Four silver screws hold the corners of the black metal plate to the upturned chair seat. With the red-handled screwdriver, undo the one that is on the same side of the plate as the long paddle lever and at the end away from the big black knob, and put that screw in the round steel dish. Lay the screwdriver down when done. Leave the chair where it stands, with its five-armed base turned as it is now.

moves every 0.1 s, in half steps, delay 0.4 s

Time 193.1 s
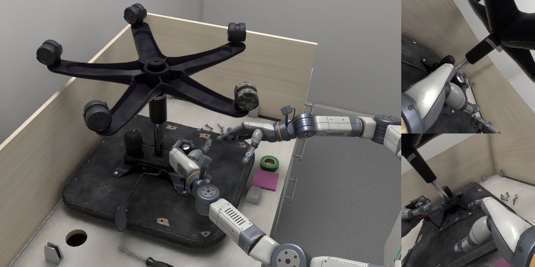C539 R532726507430550448440500580096t515488623i521606624m504606625r488607622l472604602e647712521 L501707497529500596596500471018t515499624i520467578m506466578r491469573l480468568e558708396

hold
hold
hold
hold
hold
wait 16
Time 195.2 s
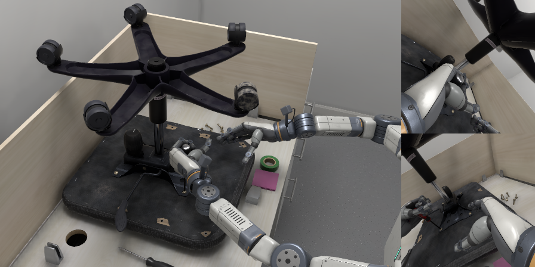C539 R532726507430550448440500580096t515488623i521606624m504606625r488607622l472604602e647712522 L501707497529500596596500471018t515499624i520467578m506466578r491469573l480468568e558708396

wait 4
Li499499496m500501493r500501493l501501494
Lt499490501
Lt498474502i500499496m500500494r500500494l500500494
Lt498474501i500499496m500498496r500499496l502499494
Lt501470497r500498497l502499494
Lt504469492i500498497m500498497r499498497l502499493
Lt507470489i500498497m500498497r499498497l502499494
Lt507472486m500498497r499498497
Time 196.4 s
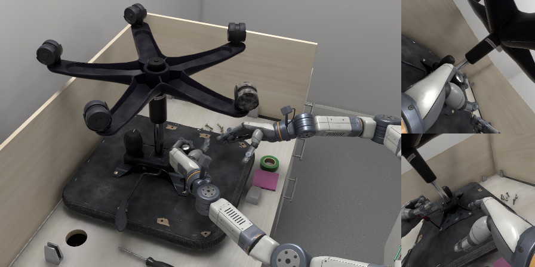C539 R532726507430550448440500580096t515488623i521606624m504606625r488607622l472604602e647712522 L501707497529500596596500471003t514484626i519466574m506466571r491470566l480469563e558708396

Lt506474483i501498497m499498497r499498497l502498496
Lt505476481i501499496m499498497l501497498
Lt504479479i500499496m499498497l500497499
hold
hold
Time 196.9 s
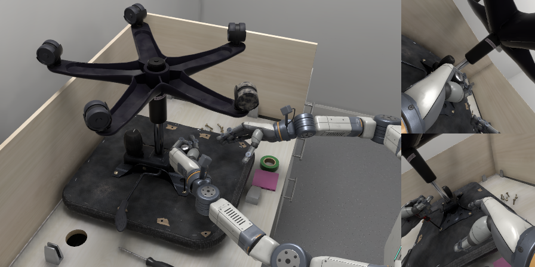C539 R532726507430550448440500580096t515488623i521606624m504606625r488607622l472604602e647712522 L501707497529500596596500471000t518448617i520462570m506463567r491468564l481469559e558708396

Lt501484486i500500494m501498496r500498497l498499498
Lt501484485
Lt502483485i499500495m502499495r500498496l498499497
L500506500t503483485i499500495m501499494
L500512500t503483484m501500493l500499497
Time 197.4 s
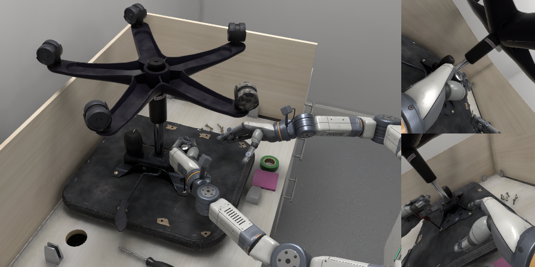C539 R532726507430550448440500580096t515488623i521606624m504606625r488607622l472604602e647712522 L501707497529500596596500471000t519436605i521458568m505461567r491467563l480467560e558708396

L495514503500490498500i500500495m500500493r499498497l501498496
L489516503500478498500
L485516501500470498500
L484514500503466497500t501483484i500503497m499499498r500497499l500497499
L484514498503468497500t501483483m499498497r500496501
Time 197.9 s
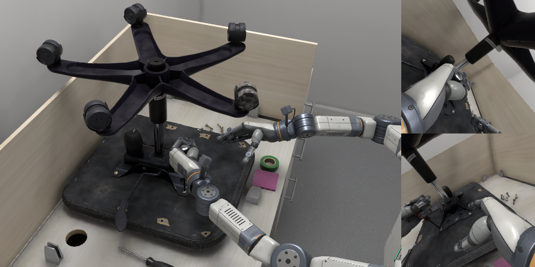C539 R532726507430550448440500580096t515488623i521606624m504606625r488607622l472604602e647712522 L501707497529501596596501471000t518434603i521456567m506460566r491467562l479467559e558708396

L487514495502472499500i500504498r500495502l500496501
L489514493502480499500t503483483m499498496r499495502l501496501
Li499503497r499495502
Li498502497m500499495l501497499
hold
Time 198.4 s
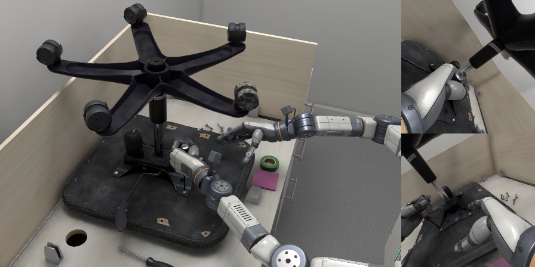C539 R532726507430550448440500580096t515488623i521606624m504606625r488607622l472604602e647712521 L498707498508502600600501492000t517434603i521456567m505461566r491468561l479468558e556707394

hold
hold
hold
hold
hold
hold
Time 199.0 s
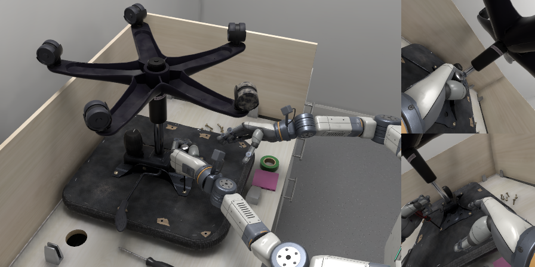C539 R532725507430550448440500580096t515488623i521606624m504606625r488607622l472604602e647712521 L497708498502502600600501498000t516434602i520456567m505461566r490463566l480467560e556706393

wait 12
Rt509502501i500504499m500502500
Rt537527501i501512495m500509499r499505499l499501500
Rt558558487i503526484m500525493r498515494l497505497
Rt550584467i505533475m500538484r497524488l493509493
Rt511589453i504525479m500535480r496526484l490516486
Rt483564463i503513488m501517488l491515486
Rt477534480i501505494m501509491r498512490l494512487
Ri501504496r499509491l498504495
Rt494504498i500500499m500504496l499500499
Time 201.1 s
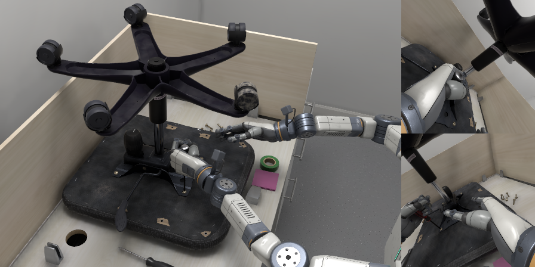C539 R532725507430550448440500580056t580569595i525636605m504644611r485630611l466612597e647712522 L497708498502502600600501498000t516434602i520456567m505461566r490463566l480467560e556706393

Rt498500501i500489508m500498502l500500499
Rt502491509i497444519m500469521r500487511l499500500
Rt499480518i495411492m500413516r504434523l503470516
Rt488471522i495419453m501393474r507398492l512429506
Rt478472517i496458446m501424443r507412449l517419472
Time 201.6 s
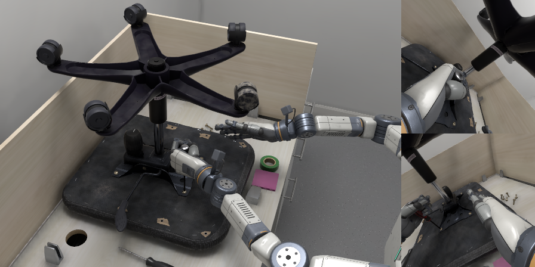C539 R532725507430550448440500580027t557603575i526639603m505653602r483645598l461621588e647712522 L497708498502502600600501498000t516434602i520456567m505461566r490463566l480467560e556706393

Rt481481509i499491468m501470449r504456443l512448452
Rt490492503l506486462
Rt497495503i500500495m500500493l503501484
Rt499497502i500501496m500501495r500501495 Lt502488490i500502501m500502503r500501503l501500501
Rl501500497 Lt486520512i500501504m500500507r500500505l501499506
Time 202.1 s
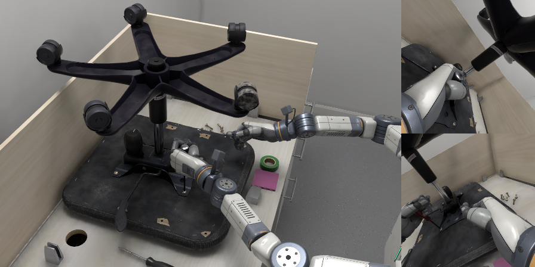C539 R532725507430550448440500580000t541573599i520541571m506541578r490538579l473540582e647712522 L497708498502502600600501498000t516434602i520456567m505461566r490463566l480467560e556706393

Rt499499500 Lt488518509r500499507l501498507
Lt488521509i500501504m501499508r500501505l501498507
Rt499500499 Lt495527511i500503502m501500506r500503502l500499506
L502498500t499531511i500505499m500502503r500504500l500501503
Lt499531508i499505499m500503502l500502500
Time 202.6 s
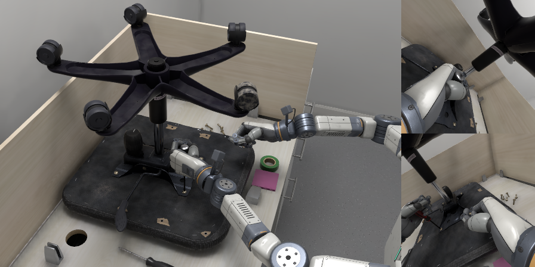C539 R532726507430550448440500580000t535565603i520542564m506540564r490537559l478537555e647712522 L496709498501502600600500499000t508446611i521457570m505461570r490463571l481467566e556707393

Lt500527503i499504500m500504501r500503499l501502498
Lt502518501i500503502m500503502l501501498
Lt503511500i500502502
Lt503505500i500502503
Lt502503500
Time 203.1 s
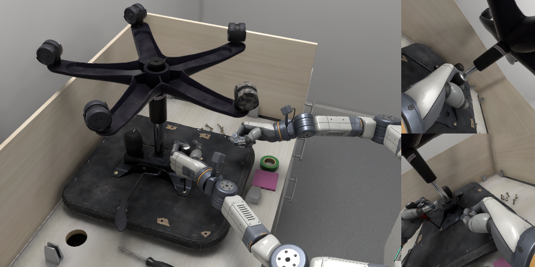C539 R532726507430550448440500580000t535565602i520542564m506540564r490537559l478537554e647712522 L496709498500501600600500500008t503486623i520463571m506464577r491467573l480468569e556708393

Li500502503r500500501
Li500502503
R496490499495498503500 L502500500502506500500
R491478496490496506500 L506500499502514500500i500501502
R483460492483494510500 L508502500500520500500
R478448488478490515500 L509502498498524500500
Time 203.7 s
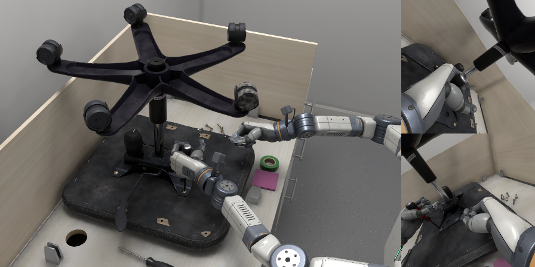C539 R532726507430550448440500580000t535565602i520542564m506540564r490537559l478537554e647712522 L496709498500501600600500500017t507498623i520466576m506466578r491468573l480468568e556708393

R474440489475488519500 L511502498498526500500
R472436489473488518500 L511504498500524500500
R472436487473488518500 L511502498500520500500
R470434487471488518500 L508500500500514500500
R470436487471490518500
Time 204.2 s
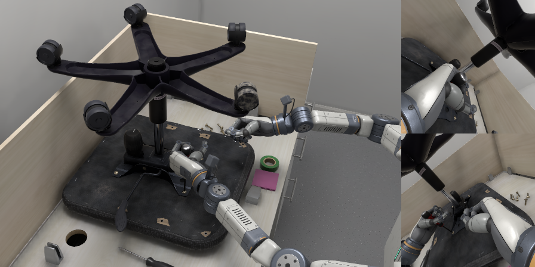C539 R527714504430532436434505575000t535565602i520542564m506540564r490537559l478537554e643712522 L499709497518501598598500482016t507498623i520468579m506466578r491468573l480468568e558711395

R471436485471490518500 L500500498502502500500
R464438479473488518500
R452440468472486514500
R443450457475486508500
R438458450478488505500
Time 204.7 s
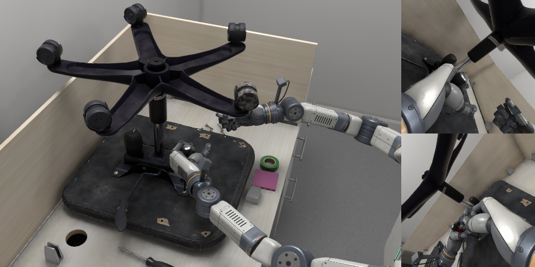C539 R520697501434506425426511567000t535565602i520542564m506540564r490537559l478537554e635713520 L501709497528500596596500472016t507498623i520468579m506466578r491468573l480468568e559710397

R437466446481490502500
R435470439481490502500
R440480434487492501500
R447490429494496501500
R460498437
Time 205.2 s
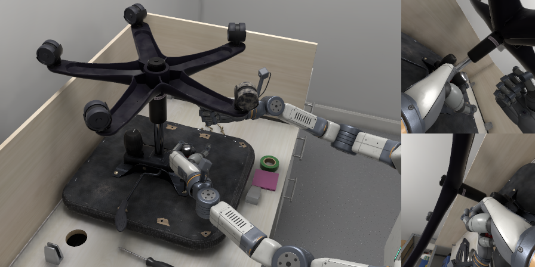C539 R506682490444482419417517554000t535565602i520542564m506540564r490537559l478537554e616716513 L501709497529500596596500471016t507498623i520468579m506466578r491468573l480468568e559710397

R470502445498500500500e472490479
R477504459
R481502469
R482502471
R486502474
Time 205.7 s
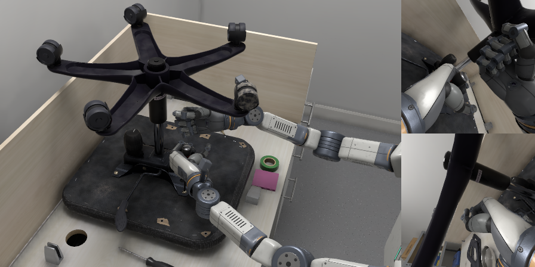C539 R491678472448474418414521548000t535565602i520542564m506540564r490537559l478537554e599713501 L501709497529500596596500471016t507498623i520468579m506466578r491468573l480468568e559711397

R490502483
hold
hold
R500500500
Lt502501501i500499497m500499496r500499496l500499496
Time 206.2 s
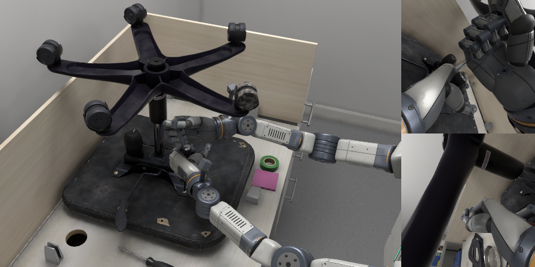C539 R487679465448474418415521548000t535565602i520542564m506540564r490537559l478537554e595712497 L501709497529500596596500471016t507498623i520468579m506466578r491468573l480468568e559711397

Lt506486501i499499496m500501493r500501492l501501494
Lt506475502m500501493l501500494
Lt504475501i500499496m500500494r500500494l502500493
Lt504473498i500499497m500498496r500498496l501499495
Lt508471492i501498497r500498497l501498496
Lt507470489i500498497m500497497r499498497l501498498
Lt506472486i500498497r499498497l501497498
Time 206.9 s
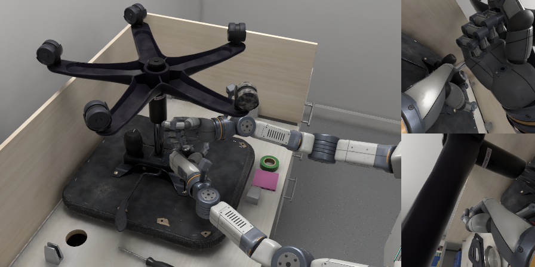C539 R486679464448474418415521548000t535565602i520542564m506540564r490537559l478537554e595712497 L501709497529500596596500471005t512487625i519467575m506466572r491469567l480469563e559711397

Lt505475483i500499496m499498497r499498498l500497499
Lt505477481i500499496m499498497r499497498l500497499
L500500500498500500500t504479480i500499496m499498496l499497499
Lt504480482i500499495m500499495r500498497l499498499
Lt500481484i500500494m501498497r500498497l498499497
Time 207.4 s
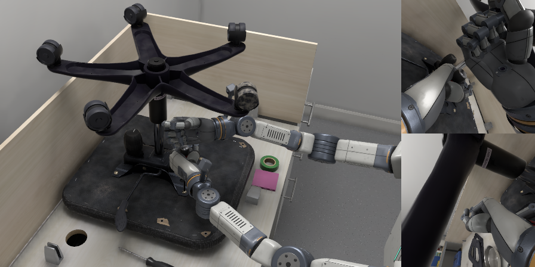C539 R486679464448474418415521548000t535565602i520542564m506540564r490537559l478537554e595712497 L501709497529500596596500471000t519445615i520462571m506463568r491467562l480466558e559711397

Lt499482484i500500494m501498496r500498496l498499496
Li500500494m502498496l498500496
Lt503490494m501498496l499499496
Lt505486489i500500494m501498495l500498497
Lm500499495r499497498l501497498
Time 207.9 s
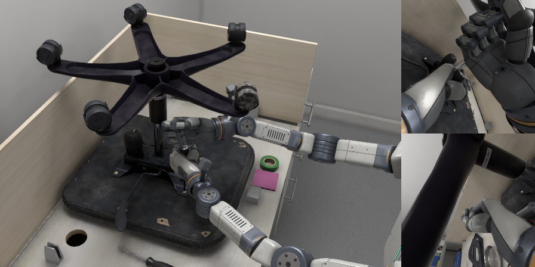C539 R486679465448474418415521548000t535565602i520542564m506540564r490537559l478537554e595712497 L501709497529500596596500471000t519436605i521457568m505462567r491465561l479465558e559711397

Lm499499495l501497499
Lm499499494r499497499l501496500
Li499500495m498499495l501496500
hold
hold
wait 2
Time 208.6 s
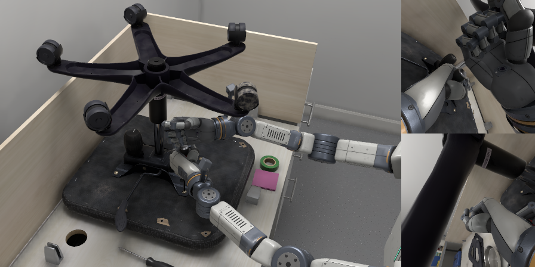C539 R486679465448474418415521548000t535565602i520542564m506540564r490537559l478537554e595712497 L501709497529500596596500471000t519435605i521455567m505462566r490465561l479464556e559711397

hold
R494506499
R488512497
R490516498
R496514499
R498514501
R500512502
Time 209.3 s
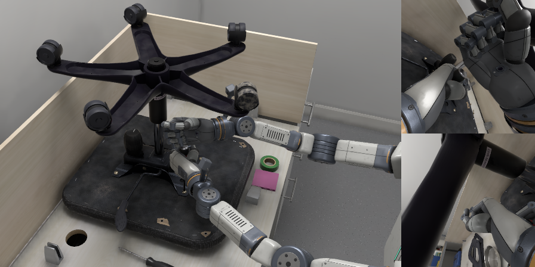C539 R485680464448474418415521548000t535565602i520542564m506540564r490537559l478537554e594712496 L501709497529500596596499471000t519434605i521455567m504462566r490464561l479464557e559710397

hold
hold
hold
R500510502
R500514502
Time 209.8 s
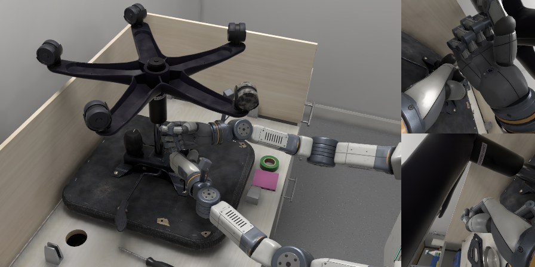C539 R485682464448474418415521548000t535565602i520542564m506540564r490537559l478537554e594713495 L501709497529500596596499471000t519434605i521455567m504462566r490464561l479464557e559711397

R500520502
R498526501
R498532501
R499536504 L498500501
R499536504
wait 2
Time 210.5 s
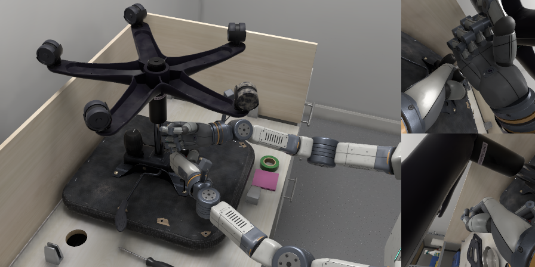C539 R485682464448475418415520548000t535565602i520542564m506540564r490537559l479537554e594713494 L502709497529500596596500471000t519434605i521455567m504462566r490464561l479464557e559711397

hold
R501538504 L492502500500496500500
R501540502494498499500 L490504500498488500500
R504542501494490499500 L480506499498470500500
R507540498492482498500 L471502499500452500500
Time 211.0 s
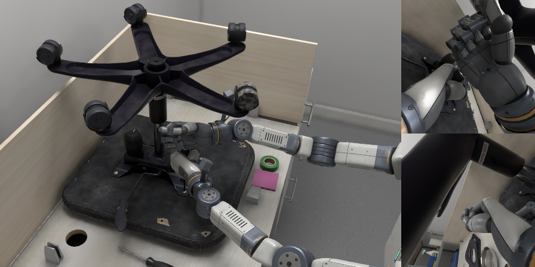C539 R485683464448477418415519549000t535565602i520542564m506540564r490537559l479537554e594713495 L502709497529500596596500471000t519434605i520455567m504462566r490464561l479464557e559711397

R509540496492476498500 L467502498500444498500t501486488i501503497m502497498r500497497l499499497e485472486
R510540494492474498500 L466504496502440499500m503496499r501497498l498499497e495470511
R513540497492474500500 L463506491499432498500t502486489i502504498m503496500e507476537
R513538497490472500500 L462506487497428497500t503486489i501503497m502496499r501495502l500497499
R511538498490470500500 L461508484497424495500r501495503l501496500
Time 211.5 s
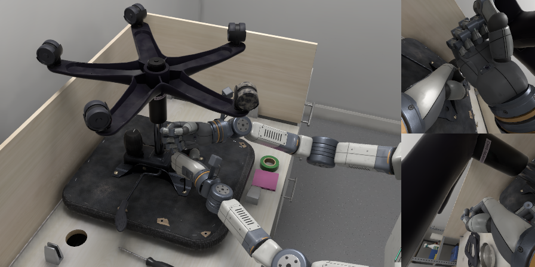C539 R486683463456478413410520540000t535565602i520542564m506540564r490537559l479537554e593713493 L498709498503499600600501497000t519434605i521455567m504463566r490466559l478465556e557711394

R510538500488478497500 L469506484497438495500t503486488i498500495m499497497l502496500
R505538503488490497500 L482506489497466495500t501485487i498500495m498499497r499498498l502497498
L489506493t499485487m497498496r497498496l502497497
Li498499495m497498496r497499496l503498496
R494538507 Lt500484487r497499496l503498495
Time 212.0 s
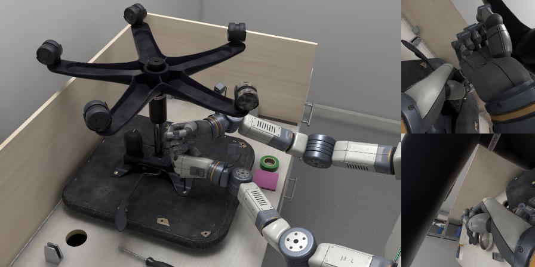C539 R490683461478479405404519518000t535565602i520542564m506540564r490537559l479537554e589709490 L489710496453498588588501547000t519435606i522458568m507460566r492465562l477466557e562708405

Lm498498495r498498496l503498495
Lt500484486m500498495r500498496
Lt485518511i499503501m500501506r500501506l503500504
Lt487519508m501500507r500500507l503499506
Lt489522509i500503502r500500507l502499506
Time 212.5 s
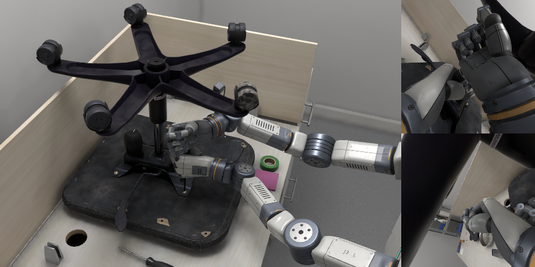C539 R491683460481479404403518516000t535565602i520542564m506540564r490537559l479537554e588708489 L488709495448498585585502552000t517435606i520457568m504461565r489465560l478465557e566707410

Lt500528508i501502503m502499508r500500506l501499506
Lt508533509i502502502m502499507r501502503l501500505
Lt509534507i502502503m501501505r501503502l502501503
Lt509534501i502502503m500503502r501503501l502502502
Lt507530497i500501503m499504500r500503502
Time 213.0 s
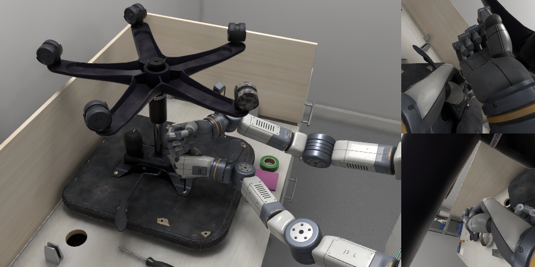C539 R491683460480479404403518516000t535565602i520542564m506540564r490537559l479537554e588708489 L488710495446499584584501554000t504456616i519461571m504462572r489465567l479466563e566707411

Lt501517497i499501503m499504500
Lt502504499i498501502
hold
Lt500497501i499500500l502500500
Lt501499501
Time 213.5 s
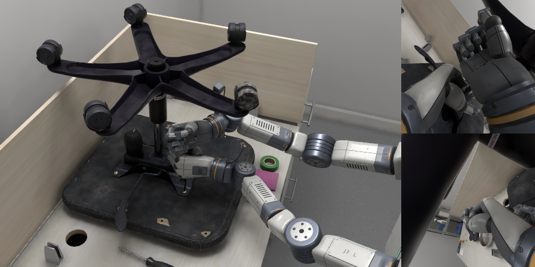C539 R491684461480479404403519516000t535565602i520542564m506540564r490537559l479537554e589708490 L488710494445500583583500555028t517507623i521464576m505465578r490469572l480468568e566707411

Lt502499500
Lt502499500
Lt502499500
L496502501500504498500t503499500
L501498506500520498500t501499500
L508492510500538498500
L513494507500552500500e454500425
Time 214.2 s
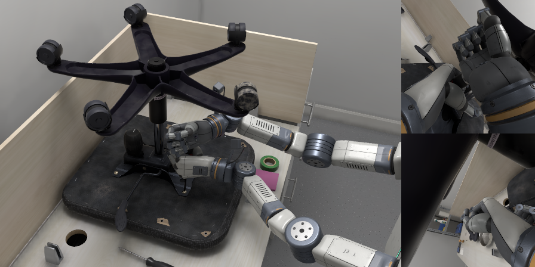C539 R491684460480479404403519516000t535565602i520542564m506540564r490537559l479537554e589708490 L488710495445500583583501555029t518509622i519464577m505467578r490470572l480469568e566707411

L521494505500562502500t502501500l502499498e457492424
L528494503498568500500t501501500i500501496l502499497e469496433
L529494501496568499500t500502500i500502493m500499499l502499496
L526496496496566501500t493501500i501502493r500500499l502500495
L520500493494562501500t490500500i501502493l503500494
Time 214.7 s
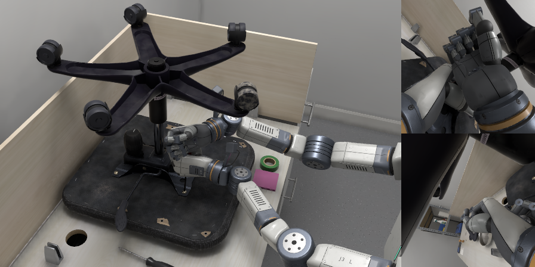C539 R491686460479477405404521516000t535565602i520542564m506540564r490537559l478537554e589710489 L491709497470499595595500530028t519508622i519463580m505467578r490470573l480469570e559707399

L515502491494548501500t491499500m500500501l503501494
L509500488496530501500t494499499i500501496l503501494
L502496490496516501500i499499500l503501498
L499496494496508501500i498497505l503501502
Li498497508l502500503
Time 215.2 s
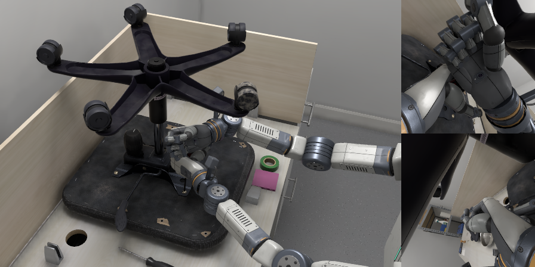C539 R491686460479475405403520516000t535565602i520542564m506540564r490537559l478537554e589710489 L501709498526498597597500474029t513510622i520465575m505466577r491470573l481468567e560711399

Li499497508l501499505
Li501497507l501498506
Li501500500l500498506
R500504508 Li501502496l501499504
R500494508 Ll502500501
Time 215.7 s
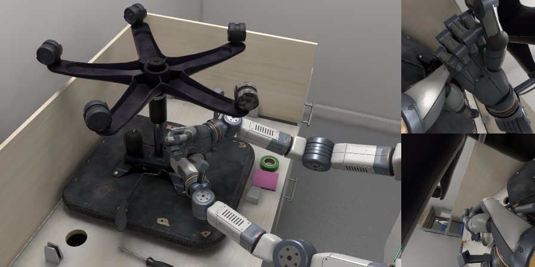C539 R491686460479475406403520516000t535565602i520542564m506540564r490537559l479537554e589710489 L503709497536499593593501464029t509509621i518464579m505466578r491470574l482468567e560708401

R501482506 Li500502496l503501497
R501476504 Li501502494l503501494
R501476502 Li501501494l503501493
R500482500 Li501501495l503500493
R500488500 Li500499500l503500495
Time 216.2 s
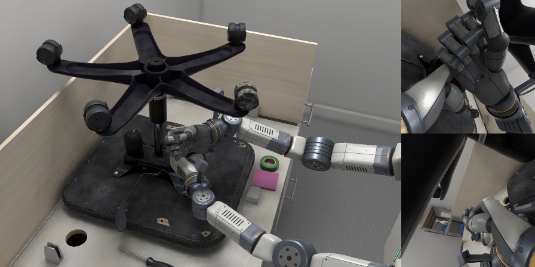C539 R491686461479474406403521516000t535565602i520542564m506540564r490537559l478537554e589710489 L503709497536499593593500464029t509509621i519464580m505466578r491469574l480467572e559708400

Li499500503l501500500
Li499500504l500500504
Li500500503l499499507
Li500500502
Ll500499502
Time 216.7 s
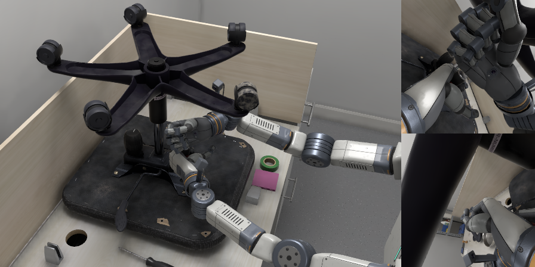C539 R491680461479474406403521516000t535565602i520542564m506540564r490537559l478537554e588707490 L502709497536500593593500464028t509509621i520465573m505466578r491470573l482468563e559708400

Li500501501m501500500
Li500502501r500499500
hold
Lt503494502i500500495m500501493r501500494l501501494
Lt502483504i500500495r500501493l501501493
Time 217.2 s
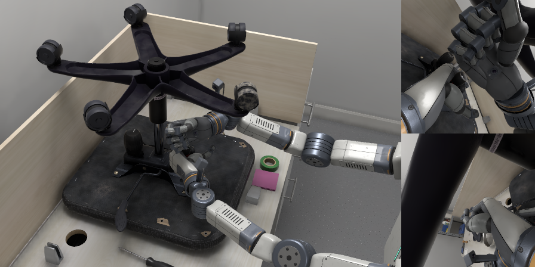C539 R491680461479474406403521516000t535565602i520542564m506540564r490537559l478537554e588707490 L502709497536501593593500464028t509509621i519465578m505466578r491470573l480468568e559708400

Lt501475505i500499496m500500494r500500493
Lt501475503i500498497m500499496r500499495l500499496
Lt504470498i500498497m500498496r500498497l501498496
Lt506468494i500498497m500498497r500498497
Lt506470493i500498497m500498497r499498497l501498496
Lt506473490i500498497m500497497r499498497l501498497
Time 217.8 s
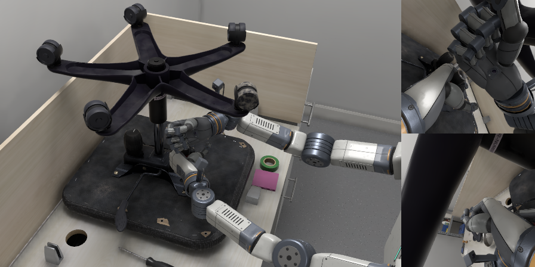C539 R491680461479474406403521516000t535565602i520542564m506540564r490537559l478537554e588707490 L502709497536501593593500464005t511487626i519466573m506466571r491469566l480469561e559708400

Lt506474488i500498497r499497498l501498497
Lt505475486i500499497m499498497r499497498l501497497
Lt504478484i500499496m499498496
Lt503479484i500499496r499497498l499498498
Lt503481485i500500494m500499495l498498498
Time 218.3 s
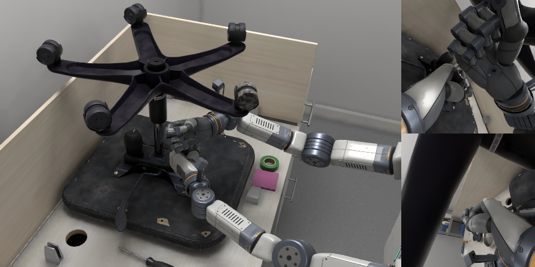C539 R491680461479474406403521516000t535565602i520542564m506540564r490537559l478537554e588707490 L502709497536500593593500464000t518447617i520461569m506463568r491467562l480466558e559708400

hold
hold
L498502500
hold
L498502500
hold
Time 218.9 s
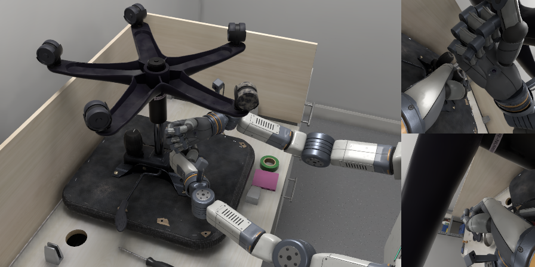C539 R491680461479474406403521516000t535565602i520542564m506540564r490537559l478537554e588707490 L502709497536500593593500464000t518437610i521457567m505462567r490465561l479465557e559708400

hold
Lt504489493i500501495m500497497r500497497l500498498
Lt503485489i500500494
Lm501498497l500498497
Lm501498496l500498497
hold
Lm500499495
Li500500494m500499494
hold
L498502500500500500500
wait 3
Lt504485489i500501496m499497498r499497498l499498498
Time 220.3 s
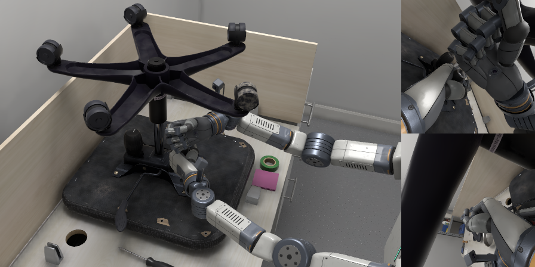C539 R491680461479474406403521516000t535565602i520542564m506540564r490537559l478537554e588707490 L502709497536500593593500464000t518437610i521457567m506462566r491465561l479465557e559707400

Lt503484488i500501495l498498499
Li500500495
Lm499498496
Li499500494m500499495
Lm500499494l500498498
Lm501500493l501497497
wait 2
Lt500484488i500502496m500497498r500497498l499498498
L500502498t498484487i501502496
Lm500497499l498498498
Lt499484487i501501495m500497497
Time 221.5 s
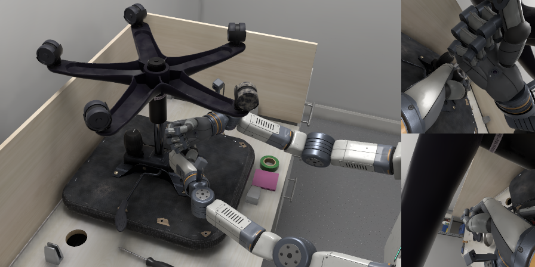C539 R491680461479474406403521516000t535565602i520542564m506540564r490537559l478537554e588707490 L502709497535500593593499465000t518436609i520456567m506462566r490465561l479465557e559707401

Lm500498496l499498498
Li500500495r500498497
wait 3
Lt508486490i499502496r499497499l501497498
Lt508486489m501499495
Lm502499494l502497498
Li500501495m502500493l501497497
Lt503485488l501498497
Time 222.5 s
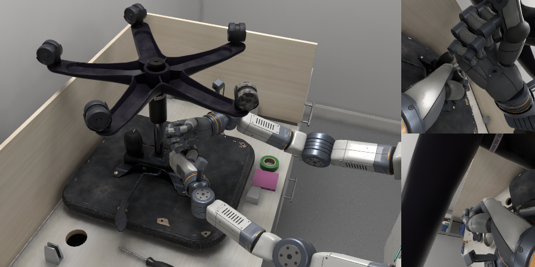C539 R491680461479474406403521516000t535565602i520542564m506540564r490537559l478537554e588707490 L502709497536500593593500464000t518436609i521456567m505461567r491465560l478465557e559707400

Lt502485488i500500495m500499493l499498497
Lt502485489m498499494r499497498l498499497
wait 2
R501502504503506505500
R503504511506512508500
R504508509505510505500
